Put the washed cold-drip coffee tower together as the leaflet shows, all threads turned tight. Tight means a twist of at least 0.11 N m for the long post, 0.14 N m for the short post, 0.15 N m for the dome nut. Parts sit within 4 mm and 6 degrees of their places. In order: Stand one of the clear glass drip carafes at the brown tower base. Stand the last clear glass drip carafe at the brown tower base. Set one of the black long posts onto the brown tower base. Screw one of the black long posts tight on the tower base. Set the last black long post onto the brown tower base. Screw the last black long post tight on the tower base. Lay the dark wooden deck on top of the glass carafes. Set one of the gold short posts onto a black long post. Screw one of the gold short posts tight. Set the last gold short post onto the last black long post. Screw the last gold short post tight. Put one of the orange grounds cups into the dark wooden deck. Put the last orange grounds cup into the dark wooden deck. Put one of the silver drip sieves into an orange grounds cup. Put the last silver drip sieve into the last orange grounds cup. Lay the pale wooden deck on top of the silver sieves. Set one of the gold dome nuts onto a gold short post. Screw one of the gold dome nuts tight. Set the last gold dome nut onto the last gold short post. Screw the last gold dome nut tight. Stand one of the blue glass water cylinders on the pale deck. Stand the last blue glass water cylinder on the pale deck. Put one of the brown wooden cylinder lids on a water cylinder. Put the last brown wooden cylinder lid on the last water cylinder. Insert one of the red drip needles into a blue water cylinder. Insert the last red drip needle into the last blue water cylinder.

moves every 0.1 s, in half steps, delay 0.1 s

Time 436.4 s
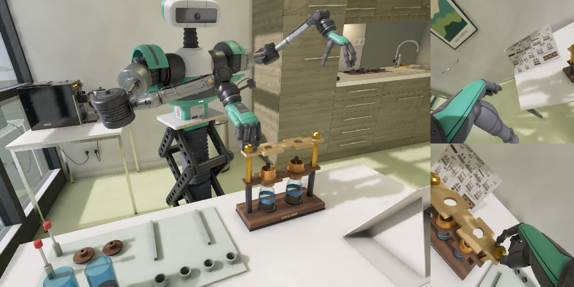C523 R521572419500600499555499416002t502535625i528560626m507544570r490540562l478540556e425538418 L629526526500600500438500578096t515512623i521394624m504394625r487393622l472396602e572516606

Rt515514495i493486493
Rt515516494i493485493
Rt514517494i494484494
Rt512519493i495483494
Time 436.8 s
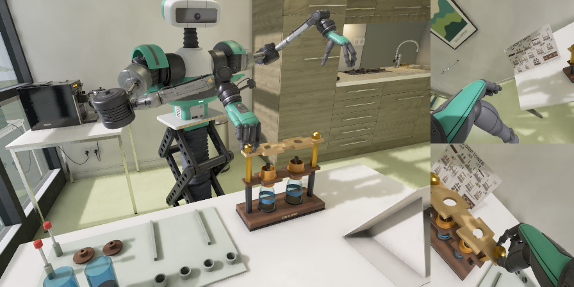C523 R521573419500600499555499416008t508530625i523563625m506544570r490540562l478540556e425538418 L629526526500600500438500578096t515512623i521394624m504394625r487393622l472396602e572516606

Rt511520493i497483494
hold
Rt501498499i499503500
Rt499496500i499505500
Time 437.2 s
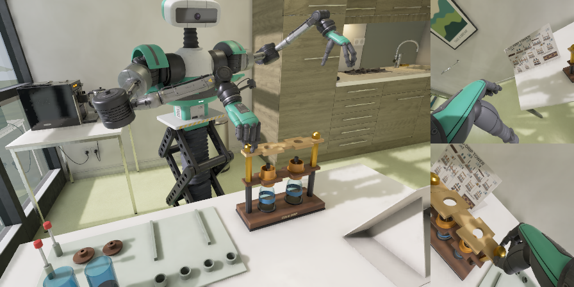C523 R521573419500600499555499416010t517529625i515564625m507544570r490540562l478540556e425538418 L629526526500600500438500578096t515512623i521394624m504394625r487393622l472396602e572516606

Rt497496500i501505500
Rt492498500i507502500
Rt486503500i513498500
Rt483507500i515493500
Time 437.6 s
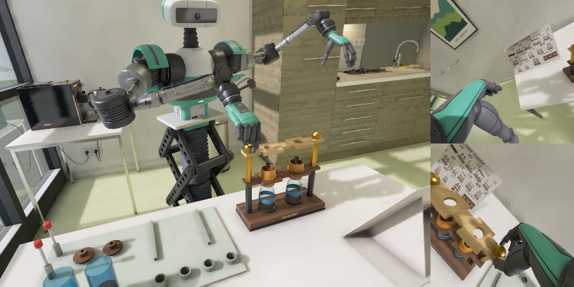C523 R521572419500600499555499416016t514525625i517570625m507544570r490540562l478540556e425538418 L629526526500600500438500578096t515512623i521394624m504394625r487393622l472396602e572516606

Rt489509500i511492500
Rt500511500i502489499
Rt510515498i494485496
Rt514517497i491483494
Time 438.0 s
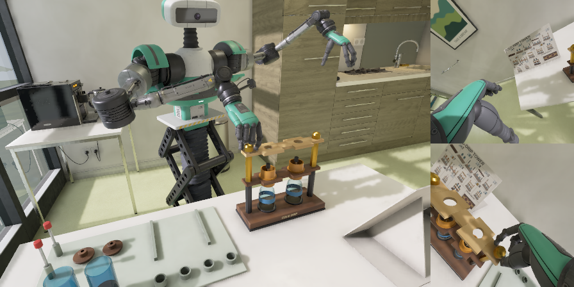C523 R521572419500600499555499416004t499533625i532561626m506544570r490540562l478540556e425538418 L629526526500600500438500578096t515512623i521394624m504394625r487393622l472396602e572516606

Rt516511498i492487495
hold
Rt515512497i492487494
Rt514514496i492487494
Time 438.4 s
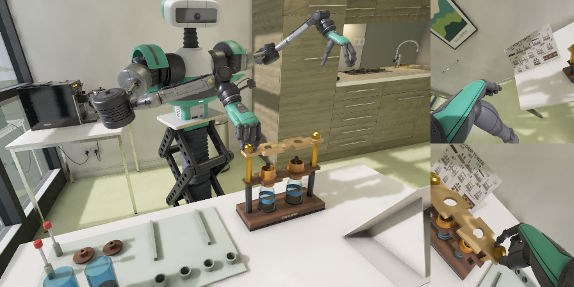C523 R521573419500600499555499416004t504533625i529559625m506544570r490540562l478540556e425538418 L629526526500600500438500578096t515512623i521394624m504394625r487393622l472396602e572516606

Rt514516495
Rt513518494i493485494
Rt511519493
Ri496483494
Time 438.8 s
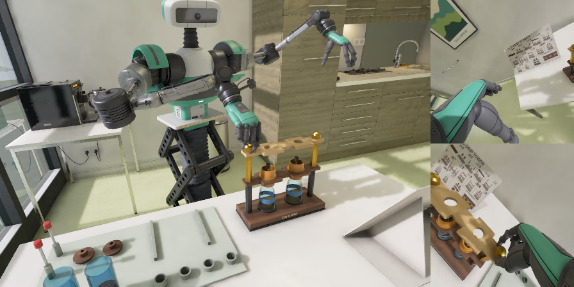C523 R521573419500600499555499416009t512529626i522563626m506544570r490540562l478540556e425538418 L629526526500600500438500578096t515512623i521394624m504394625r487393622l472396602e572516606

Rt506520493
Rt499499499i496502500
Rt497496500i497505500
Rt496495500i498505500
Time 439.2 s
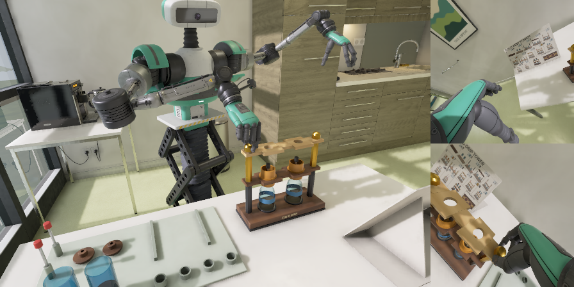C523 R521573419500600499555499416010t520529625i516565626m507544570r490540562l478540556e425538418 L629526526500600500438500578096t515512623i521394624m504394625r487393622l472396602e572516606

Rt493497500i504503500
Rt488501500i511499500
Rt484506499i515495499
Rt485508499i513493499
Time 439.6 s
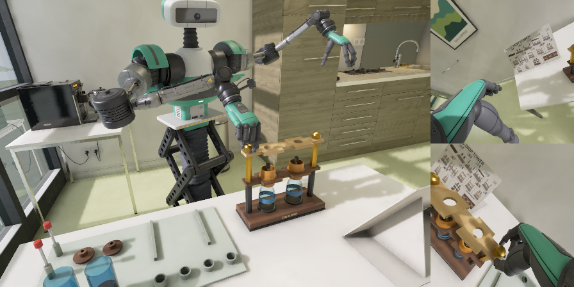C523 R521572419500600499555499416016t511525625i520569626m507544570r490540562l478540556e425538418 L629526526500600500438500578096t515512623i521394624m504394625r487393622l472396602e572516606

Rt495510500i506491499
Rt506513500i497487498
Rt513517498i491483495
Rt516511499i492487496
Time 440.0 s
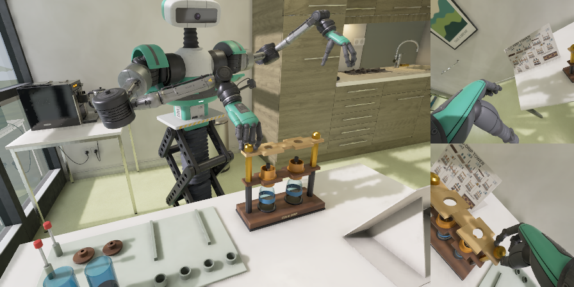C523 R521572419500600499555499416002t500535625i531559625m506544570r490540562l478540556e425538418 L629526526500600500438500578096t515512623i521394624m504394625r487393622l472396602e572516606

hold
Rt515511498i493488495
R500500500t514513496i493487494
Rt514515495i493486494
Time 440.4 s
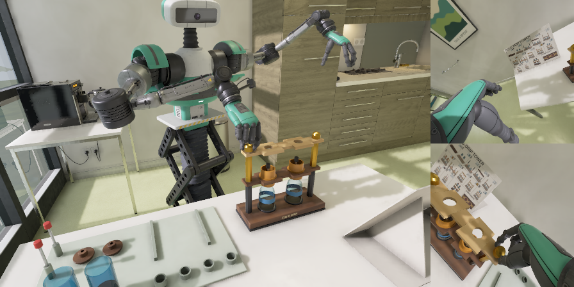C523 R521572419501600499555499416004t505532626i528560626m506544570r490540562l478540556e425538418 L629526526500600500438500578096t515512623i521394624m504394625r487393622l472396602e572516606

Rt513517494i493485494
Rt512518493
Rt511519493i495484494
Rt509520493
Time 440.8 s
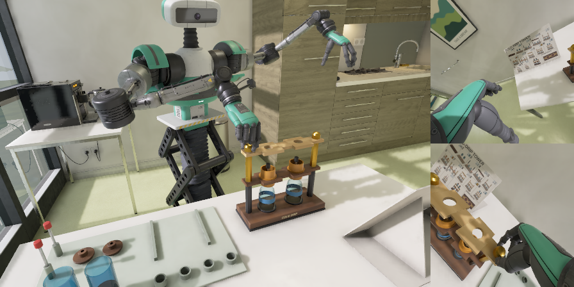C523 R521572419500600499555499416009t512529625i520563626m506544570r490540562l478540556e425538418 L629526526500600500438500578096t515512623i521394624m504394625r487393622l472396602e572516606

Rt502500499i497502500
Rt500498499i499504500
Rt499496500i499506500
Rt497497500i502504500
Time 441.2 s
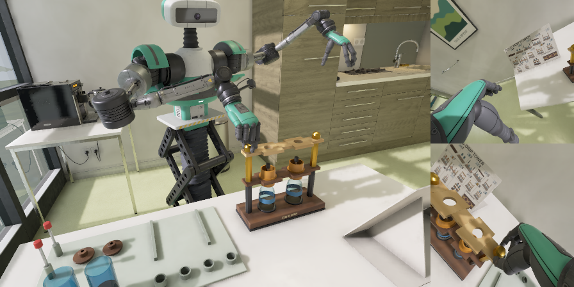C523 R521573419500600499555499416012t517527625i515566626m507544570r490540562l478540556e425538418 L629526526500600500438500578096t515512623i521394624m504394625r487393622l472396602e572516606

Rt491499500i509501500
Rt485504500i514496500
Rt484508500i515492500
Rt491509500i509492500
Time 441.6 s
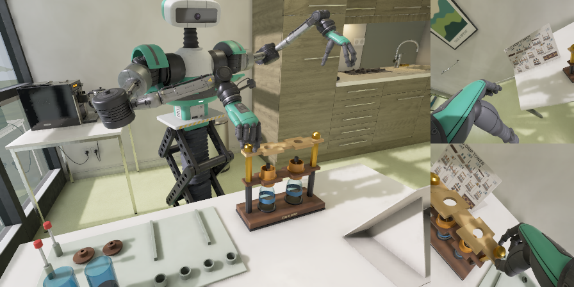C523 R521572419500600499555499416015t508526625i523569626m507544570r490540562l478540556e425538418 L629526526500600500438500578096t515512623i521394624m504394625r487393622l472396602e572516606

Rt502512499i500489498
Rt511515498i492485495
Rt514516497i491483494
Rt515510499i493487496
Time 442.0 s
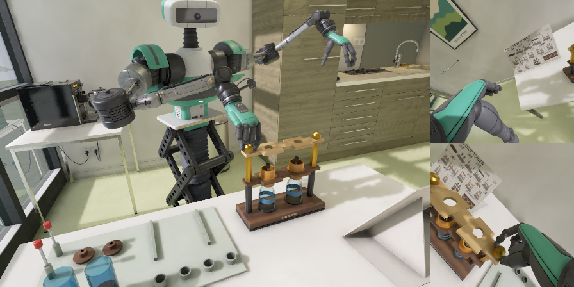C523 R521573419500600499555499416001t501535625i530559625m506544570r490540562l478540556e425538418 L629526526500600500438500578096t515512623i521394624m504394625r487393622l472396602e572516606

Rt515510498i493487495
Rt515511497i492487494
Rt515513496i492487494
Rt514515495i492486494
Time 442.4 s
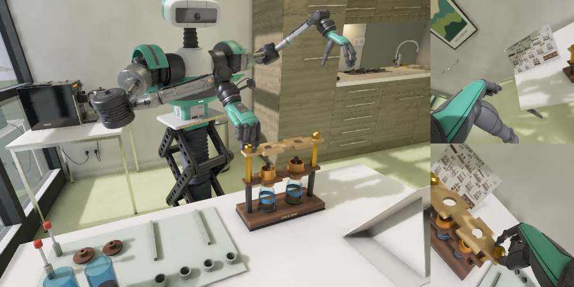C523 R521572419501600499555499416004t505533625i527560626m506544570r490540562l478540556e425538418 L629526525500600500438500578096t515512623i521394624m504394625r487393622l472396602e572516606

Rt514517494
Ri495484493
Rt511520493i497483494
hold
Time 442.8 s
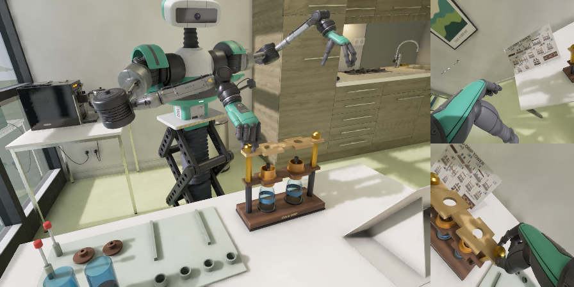C523 R521573419500600499555499416010t512529625i519564626m506544570r490540562l478540556e425538418 L629526526500600500438500578096t515512623i521394624m504394625r487393622l472396602e572516606

Rt502499499i498502500
Rt500496499i499505500
Ri500505500
Rt494498500i506503500
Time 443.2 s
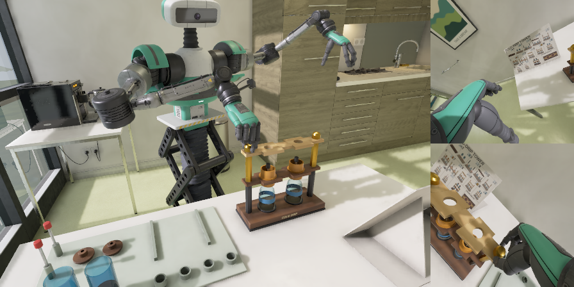C523 R521573419500600499555499416013t517527624i515567626m507544570r490540562l478540556e425538418 L629526526500600500438500578096t515512623i521394624m504394625r487393622l472396602e572516606

Rt487502500i512498500
Rt483506500i515494500
Rt487508500i512492500
Rt497510500i504490499
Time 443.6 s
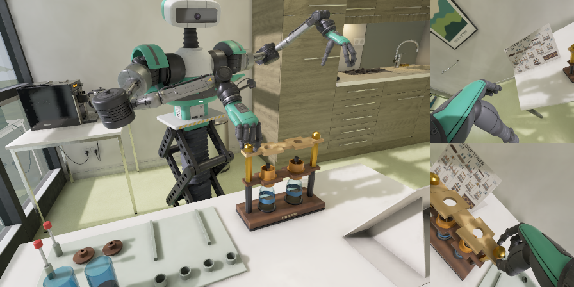C523 R521572419500600499555499416013t505527624i526567626m507544570r490540562l478540556e425538418 L629526526500600500438500578096t515512623i521394624m504394625r487393622l472396602e572516606

Rt508514499i495486497
Rt514517497i491483494
Rt516511499i492487495
hold
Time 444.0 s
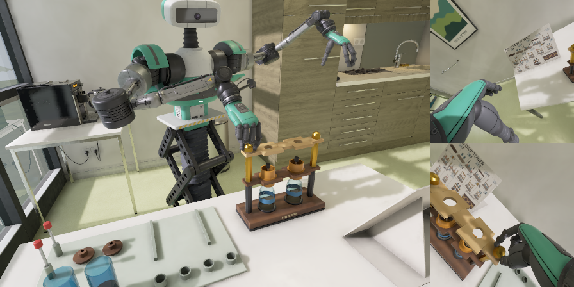C523 R521572419500600499555499416001t501535625i530559625m506544570r490540562l478540556e425538418 L629526526500600500438500578096t515512623i521394624m504394625r487393622l472396602e572516606

Rt515512498i492487495
Rt515513496i493486494
Rt515515495i493486493
Rt514516494i493485493
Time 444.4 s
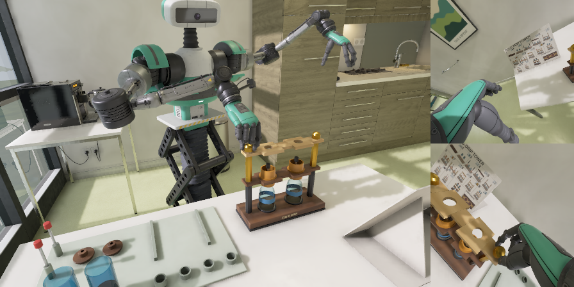C523 R521572419500600499555499416005t505532625i526561626m506544570r490540562l478540556e425538418 L629526526500600500438500578096t515512623i521394624m504394625r487393622l472396602e572516606

Rt514518494
Ri495483494
Rt510520493
Rt504500499i497501500
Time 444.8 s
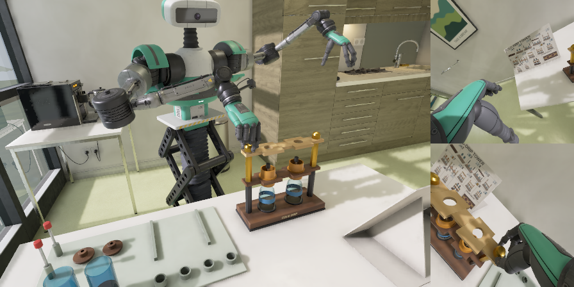C523 R521573419500600499555499416010t513529625i518564625m506544570r490540562l478540556e425538418 L629526526500600500438500578096t515512623i521394624m504394625r487393622l472396602e572516606

Rt501497499i499504500
Rt500496499i499505500
Rt496497500i503503500
Rt490500500i510500500
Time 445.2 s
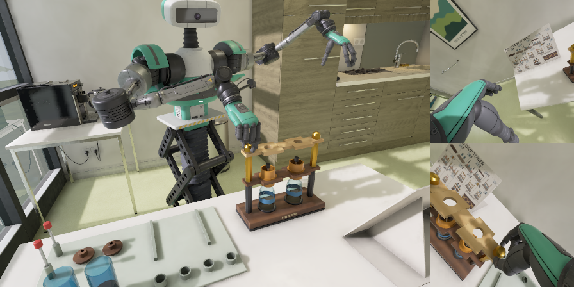C523 R521572419500600499555499416015t517526624i515568626m507544570r490540562l478540556e425538418 L629526526500600500438500578096t515512623i521394624m504394625r487393622l472396602e572516606

Rt484505500i515495500
Rt485508500i514492500
Rt493509500i507491499
Rt504513500i498488498
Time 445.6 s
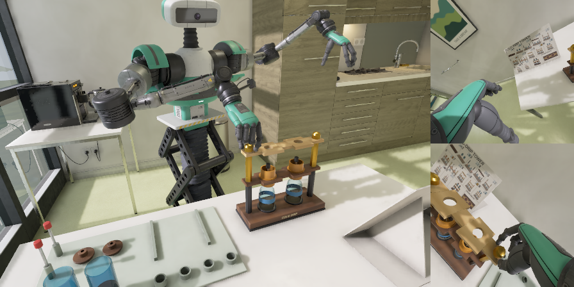C523 R521572419500600499555499416011t501529625i530565626m507544570r490540562l478540556e425538418 L629526526500600500438500578096t515512623i521394624m504394625r487393622l472396602e572516606

Rt512516498i492484495
Rt514517497i491484494
Rt515511498i492487495
Rt515511498i492487495
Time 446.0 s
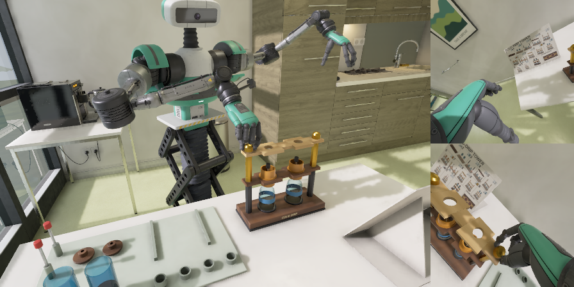C523 R521572419500600499555499416001t502535625i530559625m506544570r490540562l478540556e425538418 L629526526500600500438500578096t515512623i521394624m504394625r487393622l472396602e572516606

Rt515512497i492487494
Rt515514496
Rt515516494i493485493
Rt514517494
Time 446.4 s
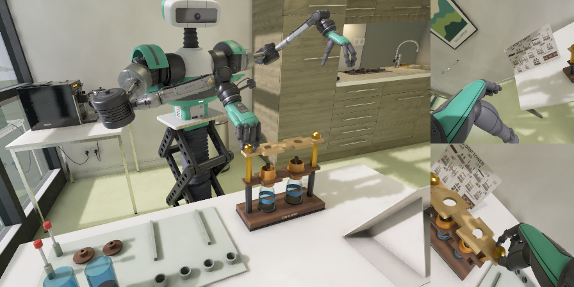C523 R521572419500600499555499416006t506531625i525562626m506544570r490540562l478540556e425538418 L629526526500600500438500578096t515512623i521394624m504394625r487393622l472396602e572516606

Rt513518494i495484494
Rt511520493i497483494
hold
Rt502498499i497503500
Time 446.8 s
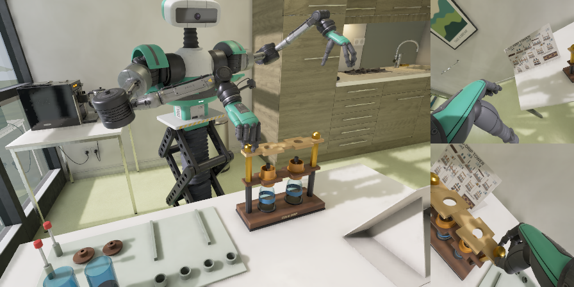C523 R521573419500600499555499416010t514529625i518564626m506544570r490540562l478540556e425538418 L629526526500600500438500578096t515512623i521394624m504394625r487393622l472396602e572516606

Rt500496499i498505500
Rt498496500i500505500
Rt492498500i506502500
Rt486503500i513498500
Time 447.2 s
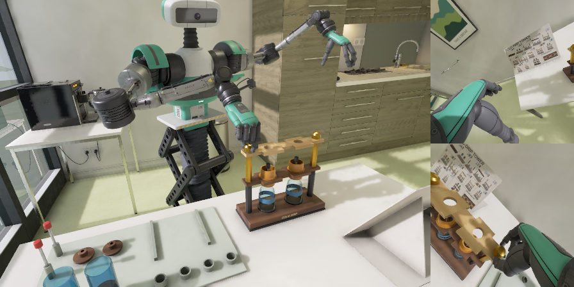C523 R521572419500600499555499416015t516526624i515569625m507544570r490540562l478540556e425538418 L629526526500600500438500578096t515512623i521394624m504394625r487393622l472396602e572516606

Rt484507500i516493500
R500500500t489509500i511492500
Rt499511500i501489499
Rt509515498i493485496
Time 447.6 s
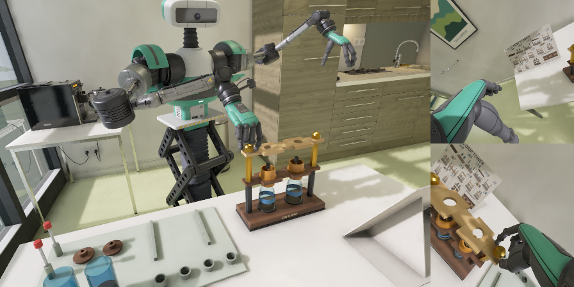C523 R521572419500600499555499416008t499530625i531564626m506544570r490540562l478540556e425538418 L629526526500600500438500578096t515512623i521394624m504394625r487393622l472396602e572516606

Rt514517497i491483494
Rt516511498i493487495
Ri493487495
Rt515511497
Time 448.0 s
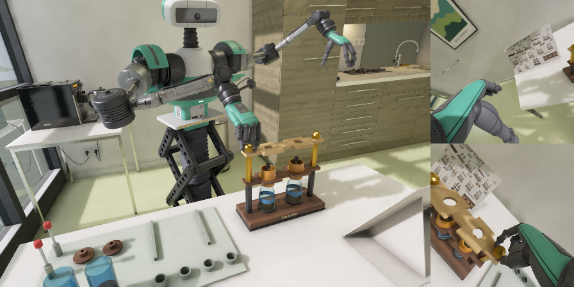C523 R521573419500600499555499416001t502535624i529559625m507544570r490540562l478540556e425538418 L629526526500600500438500578096t515512623i521394624m504394625r487393622l472396602e572516606

Rt515513496i492486494
Rt515515495
Rt515516494i493485493
Rt514518494i495484493
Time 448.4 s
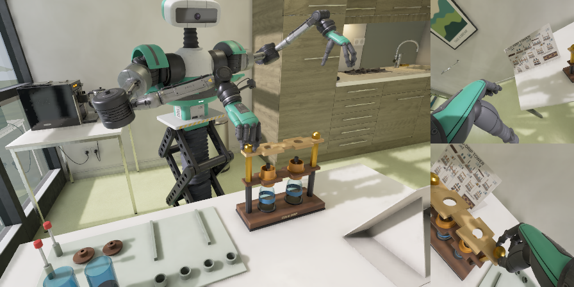C523 R521573419500600499555499416007t507530625i524562626m506544570r490540562l478540556e425538418 L629526526500600500438500578096t515512623i521394624m504394625r487393622l472396602e572516606

Ri495483493
Rt510520494i498482494
Rt503500500i497502500
Rt500496499i499505500
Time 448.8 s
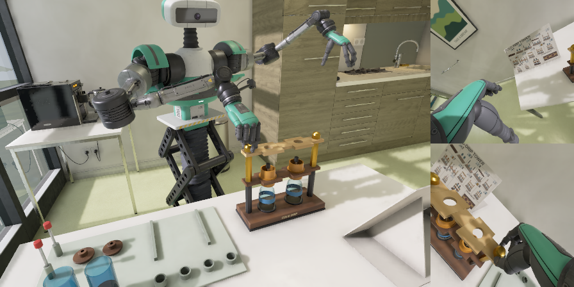C523 R521573419500600499555499416010t516529625i515564625m507544570r490540562l478540556e425538418 L629526526500600500438500578096t515512623i521394624m504394625r487393622l472396602e572516606

Ri500505500
Rt494497500i504503500
Rt488501500i511499500
Rt484506500i515494500
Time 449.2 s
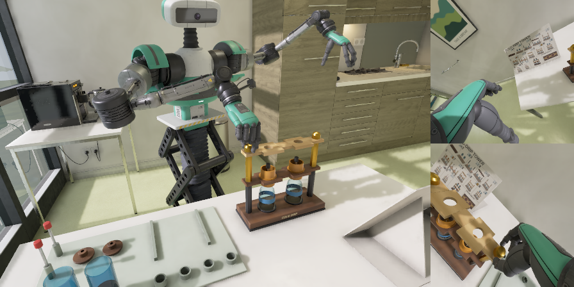C523 R521573419500600499555499416017t515525624i516570626m507544570r490540562l478540556e425538418 L629526526500600500438500578096t515512623i521394624m504394625r487393622l472396602e572516606

Rt486508500i514492500
Rt495510500i505491499
Rt506514499i496487497
Rt513517498i491483495
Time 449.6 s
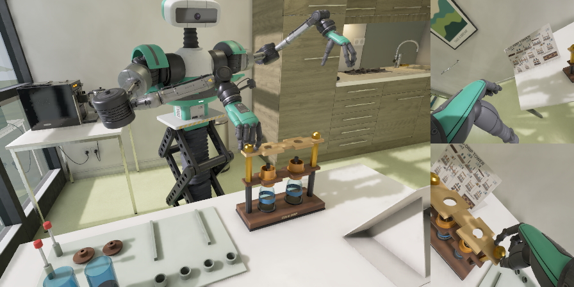C523 R521573419500600499555499416006t498532625i532562626m506544570r490540562l478540556e425538418 L629526526500600500438500578096t515512623i521394624m504394625r487393622l472396602e572516606

Rt516511499i492487496
Rt516511498i493487495
Ri493487494
Rt514513496i493486494
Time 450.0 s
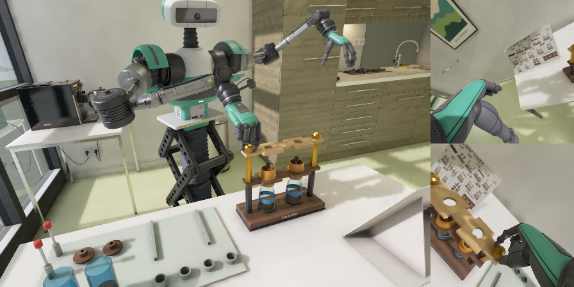C523 R521572419500600499555499416004t503533625i528560626m506544570r490540562l478540556e425538418 L629526526500600500438500578096t515512623i521394624m504394625r487393622l472396602e572516606

Rt514515495i492486494
Rt514516494
Rt513518494i494484494
Rt512519493
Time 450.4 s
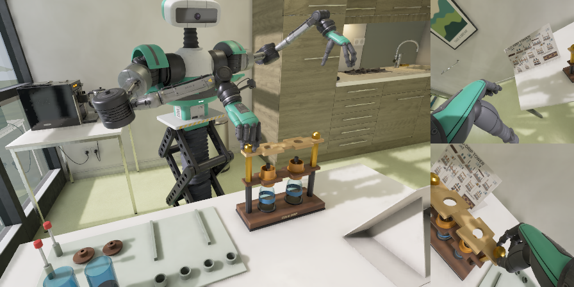C523 R521573419500600499555499416008t509530625i522563626m506544570r490540562l478540556e425538418 L629526526500600500438500578096t515512623i521394624m504394625r487393622l472396602e572516606

Rt511520493
Rt504501499i497501499
Rt502498500i498504500
Rt500496500i498505500
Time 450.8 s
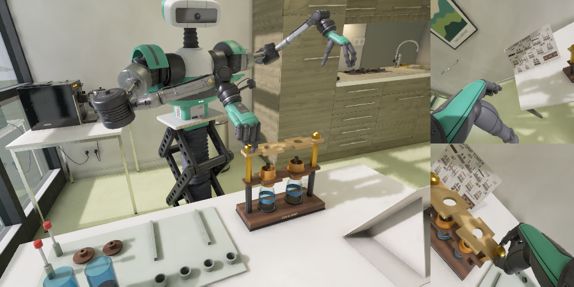C523 R521573419500600499555499416011t517528625i516565626m507544570r490540562l478540556e425538418 L629526525500600500438500578096t515512623i521394624m504394625r487393622l472396602e572516606

Rt497497500i501503500
Rt491499500i508501500
Rt485504500i514496500
Rt484508500i515493500
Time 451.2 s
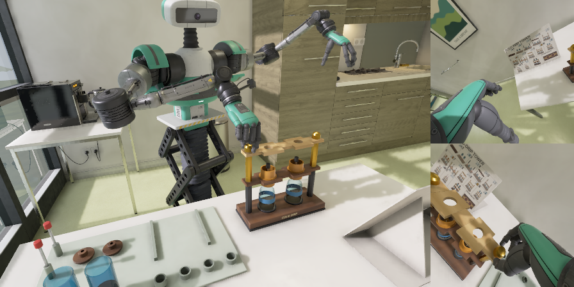C523 R521573419500600499555499416016t513525625i518569626m507544570r490540562l478540556e425538418 L629526526500600500438500578096t515512623i521394624m504394625r487393622l472396602e572516606

Rt491509499i509492499
Rt502512499i500489498
Rt511515498i492485496
Rt514516497i491483494
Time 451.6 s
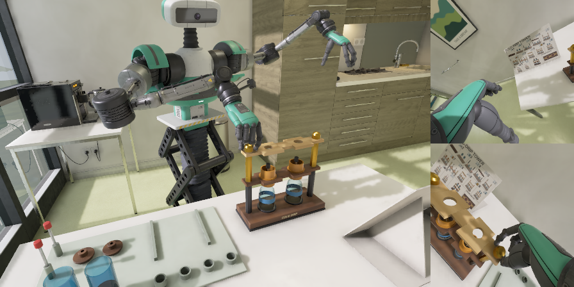C523 R521573419500600499555499416003t500534624i531560625m506544570r490540562l478540556e425538418 L629526526500600500438500578096t515512623i521394624m504394625r487393622l472396602e572516606

Rt516511499i493487496
Rt515511498i493487495
Rt515512497i492487494
Rt515513496
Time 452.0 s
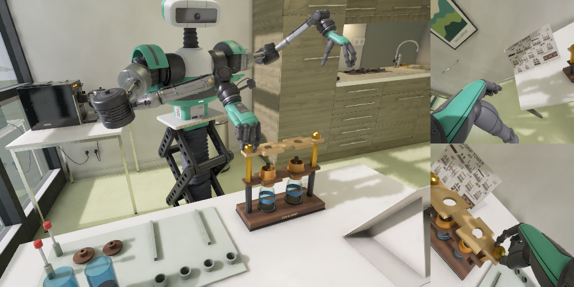C523 R521572419501600499555499416003t503534625i528560626m506544570r490540562l478540556e425538418 L629526526500600500438500578096t515512623i521394624m504394625r487393622l472396602e572516606

Rt515515495i493485494
Rt515517494i494485494
Ri495484494
Rt512520493i497483494
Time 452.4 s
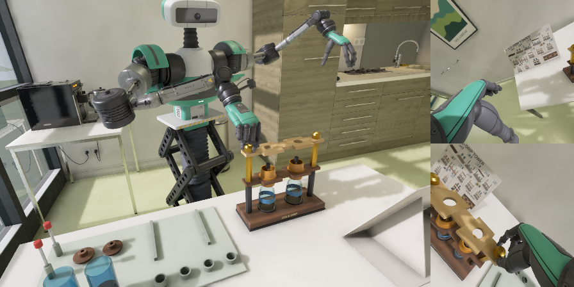C523 R521573419500600499555499416009t509529625i521563626m506544570r490540562l478540556e425538418 L629526526500600500438500578096t515512623i521394624m504394625r487393622l472396602e572516606

hold
Rt503499499i497502499
Rt501496500i498505500
Rt499496500i499505500
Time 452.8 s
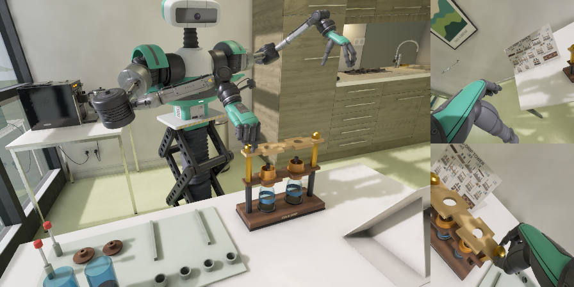C523 R521573419500600499555499416011t517528625i516565626m507544570r490540562l478540556e425538418 L629526526500600500438500578096t515512623i521394624m504394625r487393622l472396602e572516606

Rt493498500i505503500
Rt487502500i512498500
Rt483506500i515494500
Rt488509500i512492500
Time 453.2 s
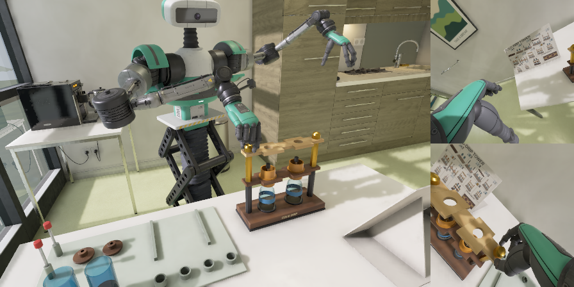C523 R521573419500600499555499416016t510525625i521569626m507544570r490540562l478540556e425538418 L629526526500600500438500578096t515512623i521394624m504394625r487393622l472396602e572516606

Rt497511499i503490499
Rt508515499i495486497
Rt514517497i491483494
Rt516511499i492487496
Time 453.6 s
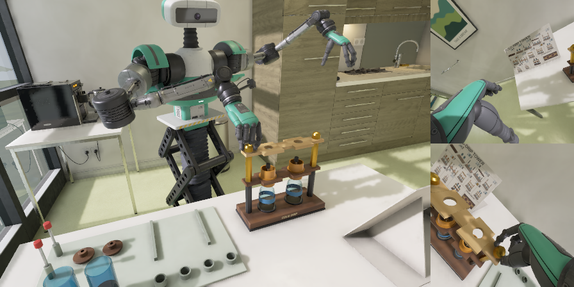C523 R521573419500600499555499416002t500535625i530559625m507544570r490540562l478540556e425538418 L629526526500600500438500578096t515512623i521394624m504394625r487393622l472396602e572516606

Ri493487495
Rt515511497i493487494
Rt515513496i493486494
Rt515515495
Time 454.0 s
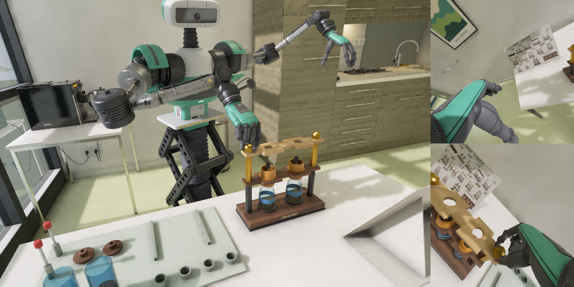C523 R521572419501600499555499416004t504533625i527561626m506544570r490540562l478540556e425538418 L629526526500600500438500578096t515512623i521394624m504394625r487393622l472396602e572516606

Rt514516494i493485493
Rt513518493
Rt512519493i495483493
Ri499482494
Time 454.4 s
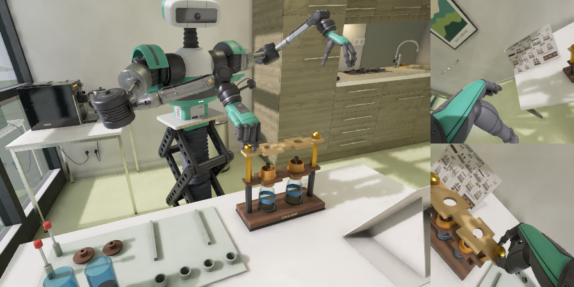C523 R521573419500600499555499416010t512529625i520564625m506544570r490540562l478540556e425538418 L629526526500600500438500578096t515512623i521394624m504394625r487393622l472396602e572516606

Rt502500499i497501500
Rt500497499i499504500
Rt500496500i499505500
Rt496497500i503503500
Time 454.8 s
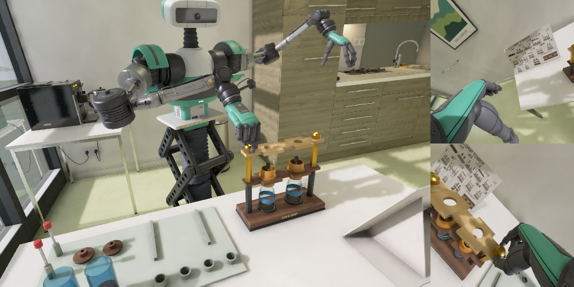C523 R521573419500600499555499416013t517527624i515567625m507544570r490540562l478540556e425538418 L629526526500600500438500578096t515512623i521394624m504394625r487393622l472396602e572516606

Rt490500500i510500500
Rt484505500i514495500
Rt485508500i514493500
Rt493509500i507492500
